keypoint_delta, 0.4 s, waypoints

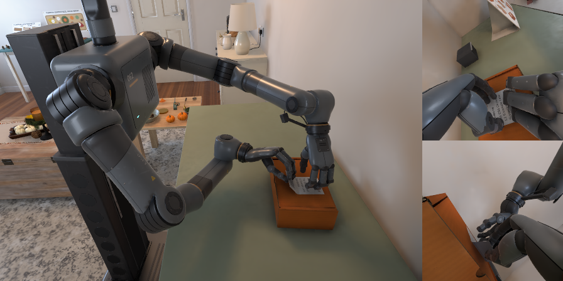R 204 517 598, 54 59 -60, 69 -72 -9, 4, tips 17 36 124, 24 56 125, 6 57 125, -13 57 121. L 258 516 590, -9 98 19, -13 -20 97, 41, tips 17 -18 124, 26 -75 124, 6 -76 124, -15 -76 121. Base. Camera 1406, -3 53 85, 100 6 0

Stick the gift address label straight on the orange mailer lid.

R500499500504498500498504501t500501499i500500500m500500500r500500500 L499513498501499505502501496t500500500i500500500r500500500 B500500500
